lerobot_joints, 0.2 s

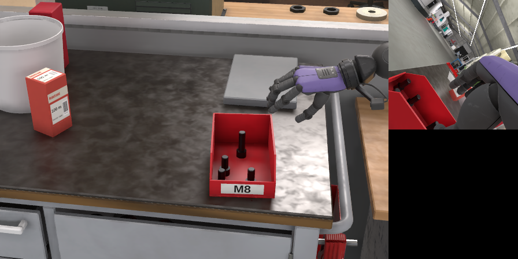R joints -63 3 128 76 -39 -59, 397 255 1124, 56 -9 -83, 79 36 50, 59, tips 15 10 122, 21 85 123, 4 85 123, -12 85 119, -28 86 105. Torso joints 422. Base. Camera 416 1378 1735, 14 -85 -51, -99 -16 -1
{"j1.pos": -63.0, "j2.pos": 2.7, "j3.pos": 127.6, "j4.pos": 76.3, "j5.pos": -39.0, "j6.pos": -59.0, "grip.pos": 64, "thumb_x.pos": 14.7, "thumb_y.pos": 10.3, "thumb_z.pos": 122.1, "index_x.pos": 21.3, "index_y.pos": 84.8, "index_z.pos": 123.4, "middle_x.pos": 3.6, "middle_y.pos": 84.6, "middle_z.pos": 122.9, "ring_x.pos": -12.1, "ring_y.pos": 85.3, "ring_z.pos": 119.4, "little_x.pos": -27.5, "little_y.pos": 86.1, "little_z.pos": 105.2, "t1.pos": 421.9, "forward.pos": 0.0, "left.pos": 0.0, "turn_left.pos": 0.0}

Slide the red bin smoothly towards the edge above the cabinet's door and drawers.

{"j1.pos": -63.0, "j2.pos": 2.7, "j3.pos": 128.9, "j4.pos": 76.1, "j5.pos": -39.7, "j6.pos": -60.4, "grip.pos": 64, "thumb_x.pos": 15.1, "thumb_y.pos": 10.3, "thumb_z.pos": 122.1, "index_x.pos": 21.2, "index_y.pos": 84.8, "index_z.pos": 123.4, "middle_x.pos": 3.7, "middle_y.pos": 84.8, "middle_z.pos": 122.9, "ring_x.pos": -12.1, "ring_y.pos": 85.2, "ring_z.pos": 119.4, "little_x.pos": -27.4, "little_y.pos": 86.5, "little_z.pos": 105.5, "t1.pos": 421.8, "forward.pos": -0.2, "left.pos": 0.0, "turn_left.pos": 0.0}
